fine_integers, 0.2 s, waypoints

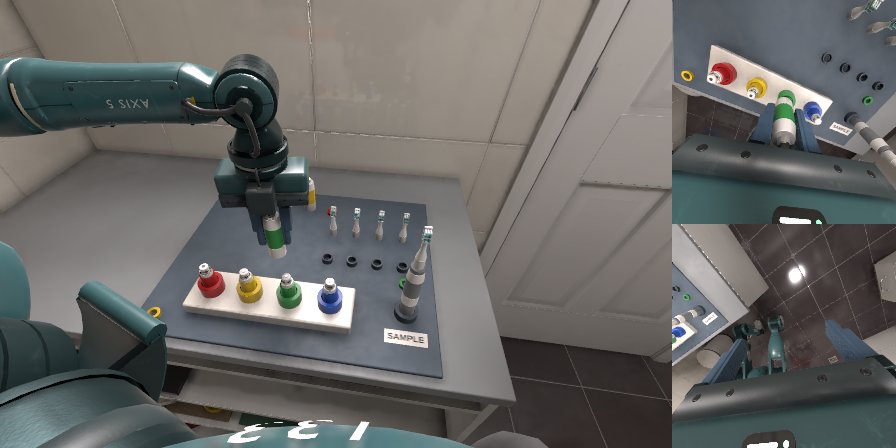R 395 -271 341, 0 0 -100, 0 -100 0, 110. L 349 279 162, 1 1 -100, 52 -85 0, 26. Base. Head 29 42. Camera 102 40 484, 65 36 -67, 48 -88 0
39466,-27138,34107,31414,-1,-3,11000,34932,27926,16218,-30201,-8511,-145,2579,0,0,0,5001,7359

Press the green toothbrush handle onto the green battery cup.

39478,-27128,34099,31416,0,0,11000,33584,25827,15318,-30254,-8520,-23,150,-16,15,2,4982,7356
